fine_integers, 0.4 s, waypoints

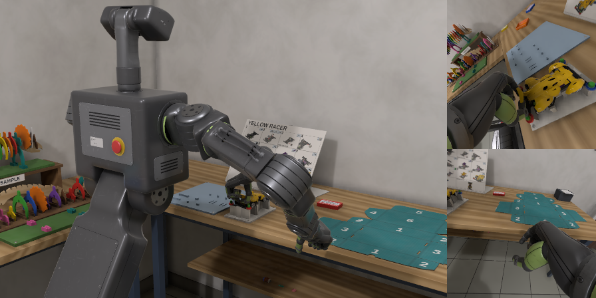R 334 -376 46, 27 44 -86, 95 -29 15, 17, tips 15 24 124, 15 70 125, 7 44 74, -10 40 66, -21 39 60. L 514 -13 49, 6 4 -100, 0 -100 -4, 0, tips 17 -36 105, 19 -58 106, 7 -44 68, -10 -41 60, -21 -40 55. Base. Camera -905 -1023 664, 77 59 -23, 61 -80 0
33352,-37590,4629,-22582,-17464,-7461,1729,1539,2426,12419,1524,6950,12524,656,4360,7396,-966,3970,6636,-2143,3926,5956,51372,-1277,4946,-31009,86,-880,0,1727,-3594,10532,1854,-5807,10626,662,-4368,6820,-1011,-4141,5968,-2147,-3988,5503,0,0,0

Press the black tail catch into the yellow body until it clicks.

33277,-37580,4650,-22581,-17469,-7478,1727,1512,2377,12421,1508,6955,12532,648,4285,7334,-970,3970,6641,-2136,3928,5895,48241,-584,6747,-31096,2098,-985,2498,1625,-1910,10660,1638,-7470,10779,661,-4369,7426,-1020,-4091,6340,-2148,-3960,5802,-5,7,-2
